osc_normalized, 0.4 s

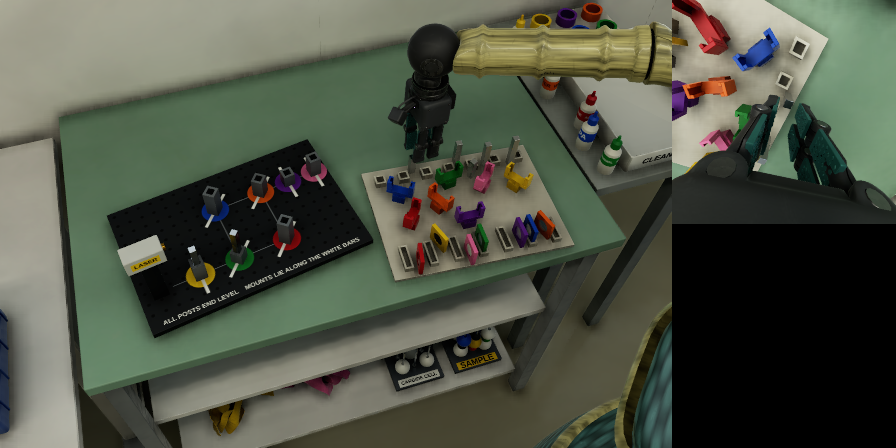R 773 -207 880, 0 -1 -100, 99 -14 0, 24. Camera 82 354 1849, 51 -27 -81, -49 -87 -1

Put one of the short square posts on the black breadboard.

[0.004, 0.004, -0.112, 0.006, 0.012, -0.054, 0.56]
